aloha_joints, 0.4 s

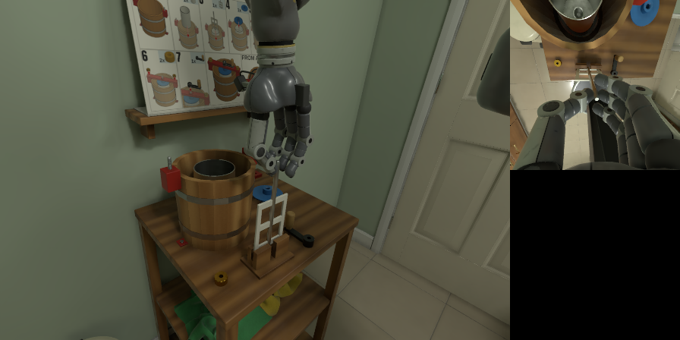R joints -68 41 -36 126 29 32 78, 404 208 248, 2 -13 -99, 14 -98 13, 5, tips 0 -14 176, 30 8 177, 0 14 179, -30 7 177. Torso joints 896. Base. Camera 56 491 438, 75 -51 -42, -54 -84 5
[-1.192, 0.712, -0.635, 2.207, 0.504, 0.565, 1.359, 0.03, 0.000, -0.014, 0.176, 0.030, 0.008, 0.177, 0.000, 0.014, 0.179, -0.030, 0.007, 0.177, 0.896, 0.000, 0.000, 0.000]

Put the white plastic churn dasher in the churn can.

[-1.281, 0.618, -0.747, 2.215, 0.374, 0.674, 1.393, 0.00, 0.000, -0.009, 0.174, 0.030, 0.008, 0.177, 0.000, 0.008, 0.177, -0.030, 0.007, 0.178, 0.896, 0.000, 0.000, 0.000]
